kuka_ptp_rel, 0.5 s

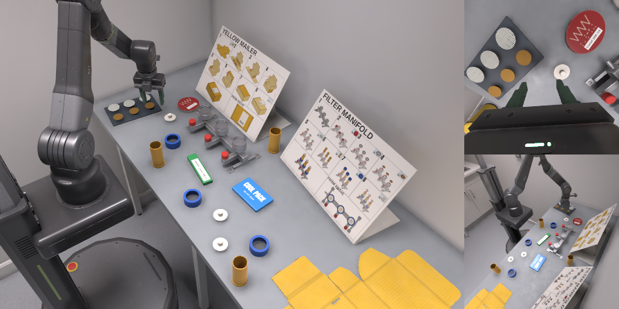R joints -43 44 94 -1 40 -2, 453 276 89, 2 1 -100, 72 -70 1, 60. Torso joints 490. Base. Camera -38 -951 1087, 41 57 -71, 82 -58 0

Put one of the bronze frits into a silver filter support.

PTP_REL {A1 -10.01, A2 4.07, A3 -0.56, A4 0.19, A5 -2.43, A6 9.89}
